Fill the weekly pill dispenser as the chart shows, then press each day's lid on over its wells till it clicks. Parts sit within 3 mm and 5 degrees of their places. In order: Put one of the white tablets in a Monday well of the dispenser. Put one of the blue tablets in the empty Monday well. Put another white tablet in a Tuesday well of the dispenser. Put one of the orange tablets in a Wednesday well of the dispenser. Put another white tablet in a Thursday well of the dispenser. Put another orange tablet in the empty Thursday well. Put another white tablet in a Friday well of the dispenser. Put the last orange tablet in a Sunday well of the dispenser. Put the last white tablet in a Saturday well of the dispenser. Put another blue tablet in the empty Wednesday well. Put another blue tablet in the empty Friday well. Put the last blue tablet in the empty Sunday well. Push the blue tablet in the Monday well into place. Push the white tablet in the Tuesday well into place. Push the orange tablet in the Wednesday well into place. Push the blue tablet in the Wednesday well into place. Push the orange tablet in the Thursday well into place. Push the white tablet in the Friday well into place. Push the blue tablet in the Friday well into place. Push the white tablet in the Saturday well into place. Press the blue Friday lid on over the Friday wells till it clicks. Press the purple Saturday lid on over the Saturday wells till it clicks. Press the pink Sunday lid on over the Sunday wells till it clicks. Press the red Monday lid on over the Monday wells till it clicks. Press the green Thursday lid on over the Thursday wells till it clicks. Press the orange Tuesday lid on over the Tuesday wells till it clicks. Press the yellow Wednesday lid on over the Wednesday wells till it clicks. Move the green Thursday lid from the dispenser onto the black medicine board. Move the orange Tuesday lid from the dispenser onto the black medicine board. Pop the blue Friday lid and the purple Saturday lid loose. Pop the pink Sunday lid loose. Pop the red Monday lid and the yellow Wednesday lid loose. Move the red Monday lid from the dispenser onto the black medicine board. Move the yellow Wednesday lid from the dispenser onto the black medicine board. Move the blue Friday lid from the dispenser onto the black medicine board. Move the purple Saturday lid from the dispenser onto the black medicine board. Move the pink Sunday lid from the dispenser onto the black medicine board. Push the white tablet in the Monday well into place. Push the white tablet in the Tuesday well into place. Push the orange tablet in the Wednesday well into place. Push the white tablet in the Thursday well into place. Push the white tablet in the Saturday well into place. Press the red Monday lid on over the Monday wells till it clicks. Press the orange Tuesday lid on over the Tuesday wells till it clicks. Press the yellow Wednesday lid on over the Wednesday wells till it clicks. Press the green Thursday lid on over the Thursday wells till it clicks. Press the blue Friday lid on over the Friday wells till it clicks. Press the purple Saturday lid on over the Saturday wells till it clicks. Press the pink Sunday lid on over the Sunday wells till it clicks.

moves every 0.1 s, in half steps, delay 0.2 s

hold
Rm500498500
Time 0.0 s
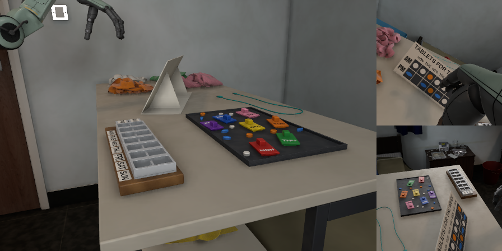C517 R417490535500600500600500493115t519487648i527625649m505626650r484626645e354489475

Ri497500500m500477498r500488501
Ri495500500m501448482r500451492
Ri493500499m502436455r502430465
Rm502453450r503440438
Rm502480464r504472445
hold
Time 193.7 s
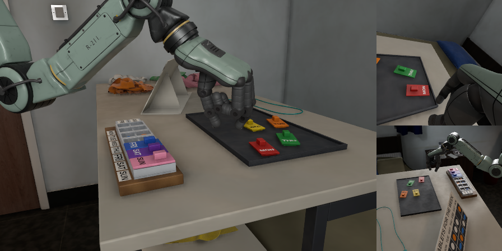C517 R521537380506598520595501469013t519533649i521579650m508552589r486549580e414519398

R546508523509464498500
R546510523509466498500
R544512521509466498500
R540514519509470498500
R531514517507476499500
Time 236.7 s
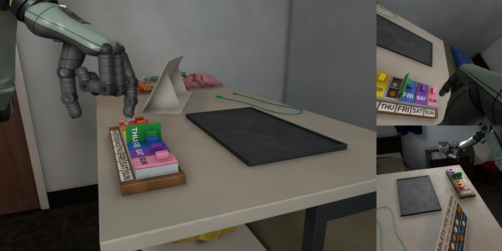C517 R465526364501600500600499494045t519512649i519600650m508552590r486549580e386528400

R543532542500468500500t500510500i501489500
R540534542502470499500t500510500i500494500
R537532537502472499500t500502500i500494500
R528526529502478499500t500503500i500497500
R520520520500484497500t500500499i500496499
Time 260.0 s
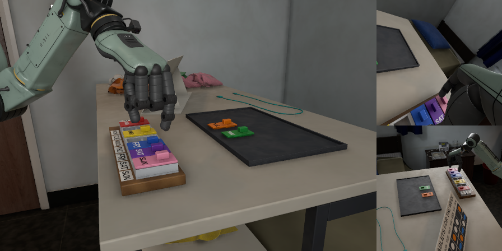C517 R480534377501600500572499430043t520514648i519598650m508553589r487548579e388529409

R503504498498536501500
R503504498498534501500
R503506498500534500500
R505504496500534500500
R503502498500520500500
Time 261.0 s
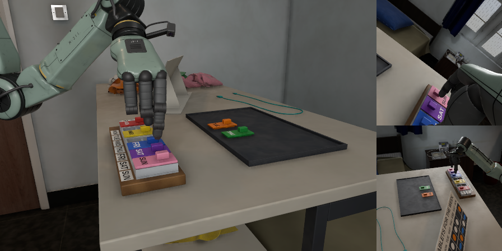C517 R481536375501600500532499405043t520514648i519598650m508553589r487548579e396527410

R500526500
R499518498
R499512498
hold
hold
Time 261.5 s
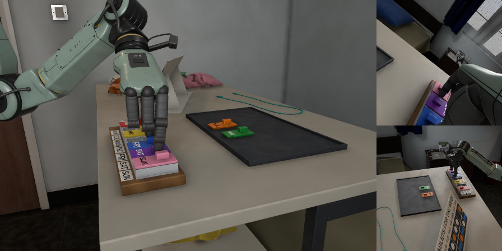C517 R481543375499600500532500405043t520514648i519598650m508553589r487548579e393528410

Rt500503500i500498500
R501500502t500506500i500495500
hold
R500500500t500505500i500495500
Ri500499500
Rt500502500i500496500
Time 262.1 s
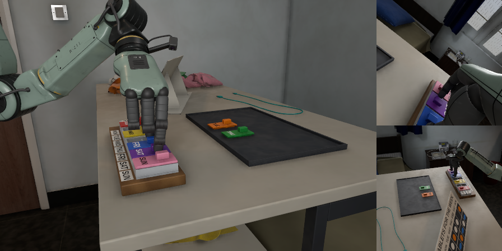C517 R481543375499600500532500405036t520519648i519594650m508553589r487548579e393528411

Rt501515498i502484498m500499498r500500498
Rt502530494i504469493m500499496r500500496
Rt503538490i506461489
Ri505465490m500500496r500500496
Rt500499501i499502501m500500504r500500504
R501512502i498507501
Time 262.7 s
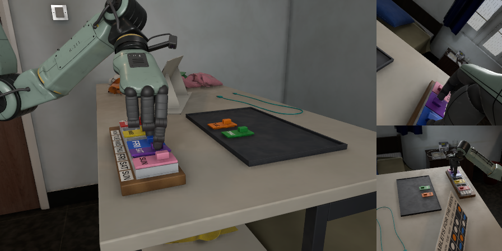C517 R481541375501600499532499405020t520528647i521582648m508552585r487548575e394527410

R500518500t499492502i498512502m500500503
Rt499497500m499501501
hold
hold
Rt500502500i500499500
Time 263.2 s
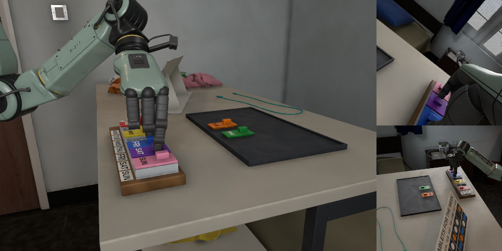C517 R481543375499600500532500405034t519520649i519593650m508552589r487548580e393528411

Ri500498500
Rt500503500
Ri500497500
hold
Rt501497500i501502500
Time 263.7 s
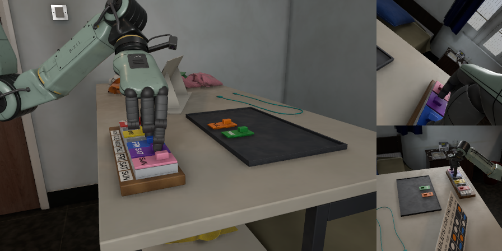C517 R481543375499600500532500405033t519521649i519593650m508553589r487548580e393528411

Rt501493499i501506499
R500502500t501492499i501507499
Rt500495500i500504500
Rt499499500
Ri499499500
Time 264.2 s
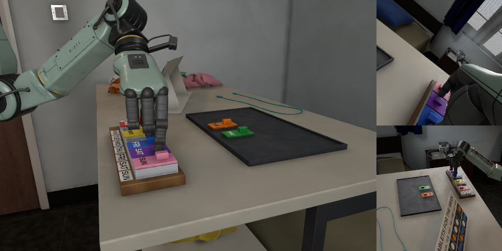C517 R481543375499600500532500405044t520513649i520599650m507553589r487548580e393528411

Rt500501500
hold
R500496500
R500488500
R502482499
R502480496
R505482486
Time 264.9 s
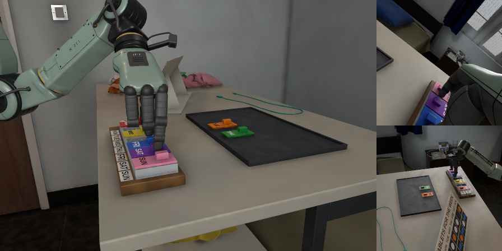C517 R481541375499600500532500405042t519514649i519598650m507553589r487548580e394527410

R509486473
R513494465
R513502462
R511510469
R506516482
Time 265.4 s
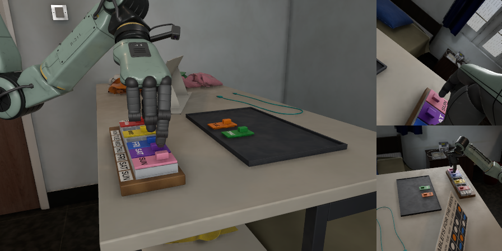C517 R484538367499600500532500405042t519514649i519598650m507553589r487548580e399526408

R502520493
R500518500
R500512500
R500508500
hold
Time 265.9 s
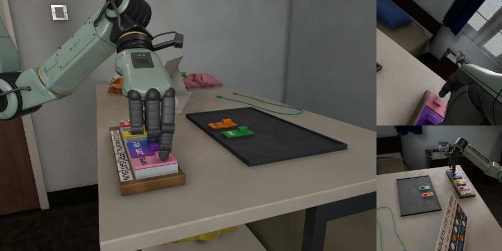C517 R485543365499600500532500405042t519514649i519598650m507553589r487548580e397526407

R498502501
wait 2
Rt500502500i500498500
Rt500505500i500495500
hold
Rt500505500i500495500
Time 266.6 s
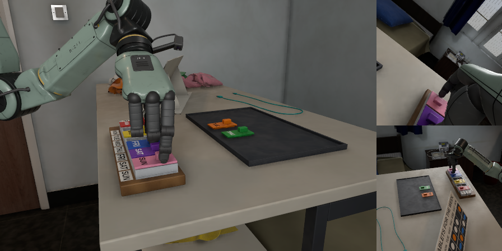C517 R485543365499600500532500405041t520515649i519597650m507553589r487548580e397526408

Rt500504500i500495500
Rt500504500i500500501
Rt500504500i500501500
Ri501495500r500500499
Rt501516497i502481497m501500497r500500497
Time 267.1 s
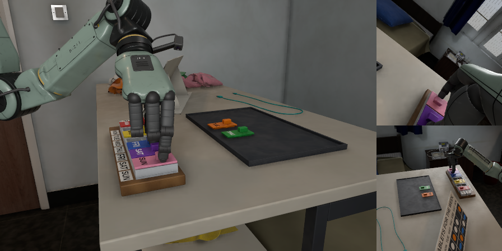C517 R485543365499600500532500405034t519520649i519593650m507553589r487548580e397526408

Rt502531492i504467492m501500496r500500496
Rt504540488i506460488m500500496r500500496
R500502500t503536490i505465490m500500496r500500496
Rt503532492i505470492m500500496r500500497
R501516502501500502500t500496501i499505501m500500503r500500505
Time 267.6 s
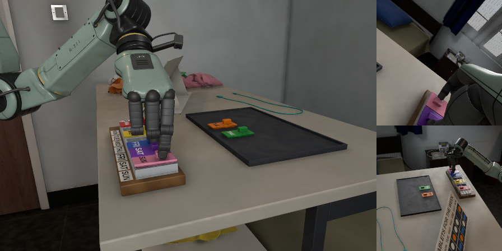C517 R485542365500600500532500405025t520525648i520587649m508553585r487548575e397526407

Rt499487503i498515503m500501504
Rt499481504i497518503m500501504
Rt500490502i499508501m500500503
hold
Rt500501500
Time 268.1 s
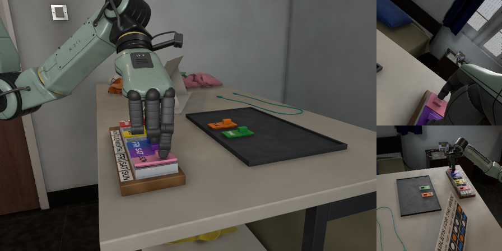C517 R485543365500600500532500405035t519519649i519592650m508553587r487548580e397526407

Rt500502499i500499500m500500501
Rt499503499i500496499
Rt500504499i501494499
Ri501493500
Rt500506500i501492500
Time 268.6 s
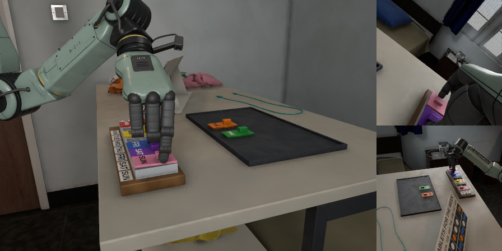C517 R485543365500600500532500405035t519519649i519594650m508553589r487548580e397526407

Ri501492500
Rt500507499i501491499
Rt500501499i501498499
Rt500499499i501500499
Rt500498499i501501499
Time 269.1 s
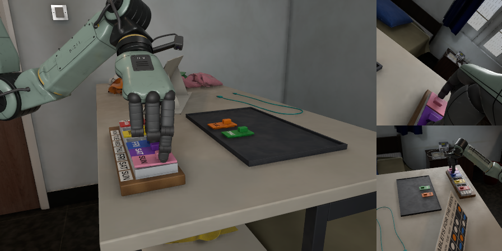C517 R485543365500600500532500405035t519519649i519593650m508553589r487548580e397526407

Ri500502500
Rt500498500i500502500
Ri500502500
Rt500498500i500502500
hold
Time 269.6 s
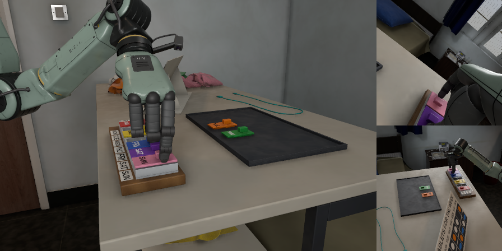C517 R485543365500600500532500405038t519517648i520595650m508553589r487548580e397526407

R500498500t500498501
R500496500t500497501
R500496500
Rt500499500
R500498500t500501500
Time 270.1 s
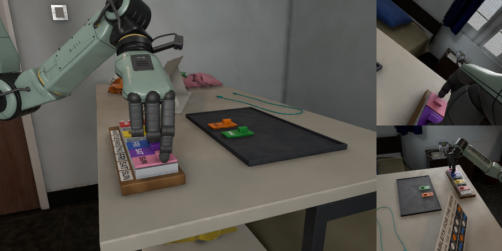C517 R485543365500600500532500405041t520515649i520597650m508553589r487548580e397526407

hold
hold
R500496500e498494501
R500486500e498482501
R500470500e498468501
R498456501e502460499
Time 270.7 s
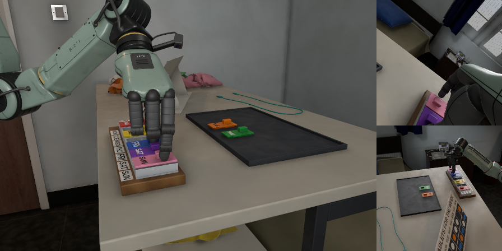C517 R485541365500600500532500405041t520515649i520597650m508553589r487548580e397525407

R498446501e504458499
R500452500e504458499
R500460500e502458499
R500462500e500460500
R500468500e497462500
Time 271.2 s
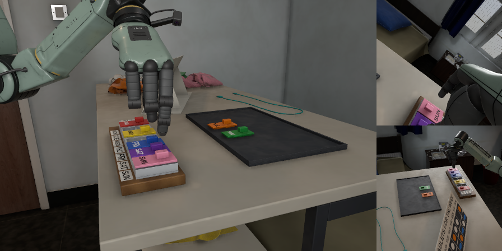C517 R485529365500600500532500405041t520515649i520597650m508553589r487548580e398513407

R500482500e494470502
hold
hold
hold
hold
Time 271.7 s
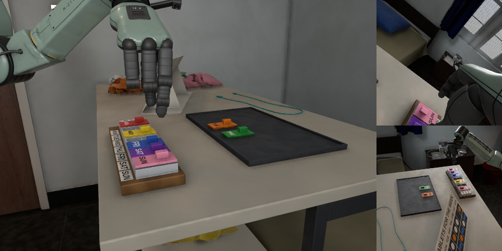C517 R485524365500600500532500405041t520515649i520597650m508553589r487548580e397507407

R492494519t500499499i500501500
R485492542500500497500t500496499i500505500
R478500563502500496500t500492500i500508500
R472510578502500496500t500490500i500510500
R468520586502500496500t500489500i500511500
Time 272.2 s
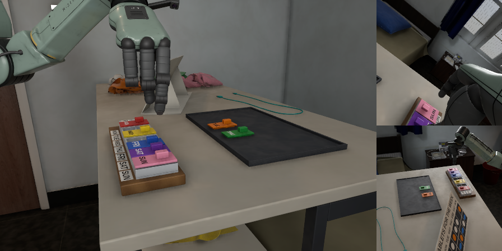C517 R482523374501600501532500405046t519512648i520601650m508553589r487548580e393508410

R468524589504500495500t500489500i500511500
R468528589504500495500t500489500i500511500
R469530587504500495500t500492500
R472530578504500495500
R476530567
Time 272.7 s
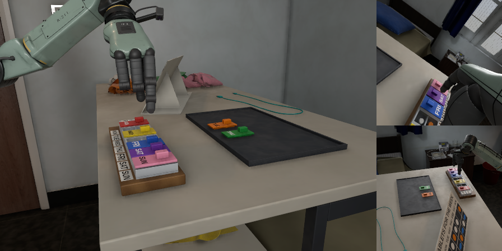C517 R473530398507600502531499405072t519495649i520619650m508553589r487548580e379511414

R482526549503498498500
R490520533
R495512516
hold
hold
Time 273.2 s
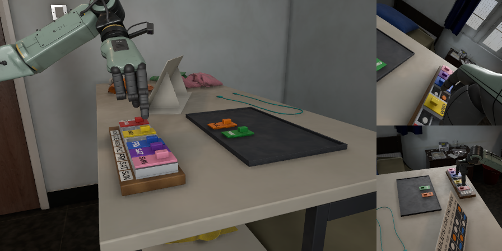C517 R469536410509600503532500405074t519493648i520619650m508553589r487548580e373511414

hold
R502510499
R504522499502502499500
R503526500
R500526500
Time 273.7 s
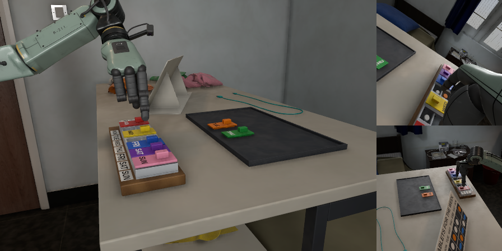C517 R470538410509600503532500405074t519493648i520619650m508553589r487548580e373511414

R500520500
R500510500
R500504500
hold
hold
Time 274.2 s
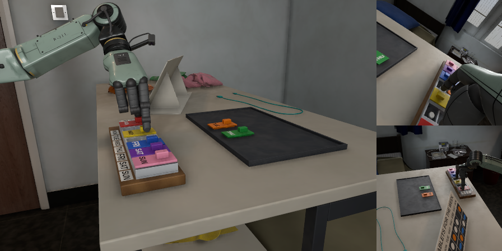C517 R470543410510599504531501405074t519493648i520619650m508553589r487548580e372511414

hold
Rt500504500i500496500
Rt500506500i500494500
hold
Ri500495500
Rt500510501i500491501m500500499r500500499
Rt501523501i501479501m500500496r500500496
Rt501535500i502469500
Rt501531500i502472500m500500496r500500496
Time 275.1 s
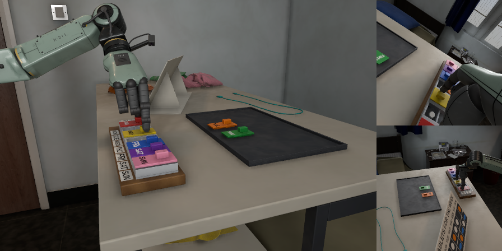C517 R470543410510599504531501405064t519499649i520610650m508553588r487549578e371511414

Rt501530499i502473499m500500496r500500497
Rt501524499i501479499m500500496r500500497
Rt500496499i499507499m500500506r500500505
Rt500495499i499508499m500500507
Rt501495500i500508499
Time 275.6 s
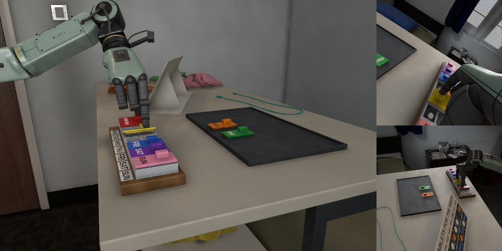C517 R470541410511599504531500405053t519506649i520604651m508553582r487549573e372511414

Ri500504499
Rt500501500
Rt500503500i500498500
Ri500497501
Rt500503500i500497501
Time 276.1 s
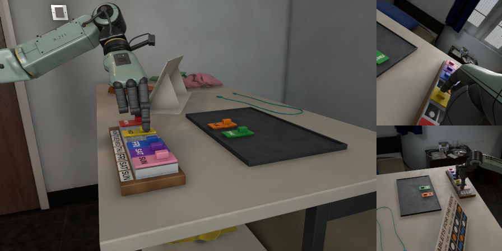C517 R470543410510599504531501405065t520499648i519614649m508553589r487549579e372511414

Rt500504500i500497500
Ri501496500
hold
Rt499504501i500496501
hold
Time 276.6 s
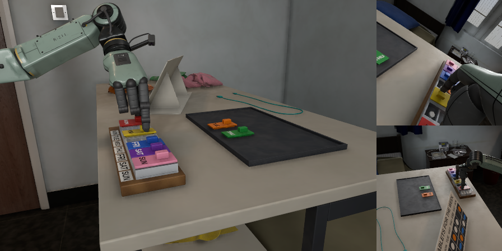C517 R470543410510599504531501405063t520501648i520611649m508553589r487549579e372511414

Rt500501501i500500501
Rt500498501i500503501
Rt500497501i500504501
Rt500497500i500503500
hold
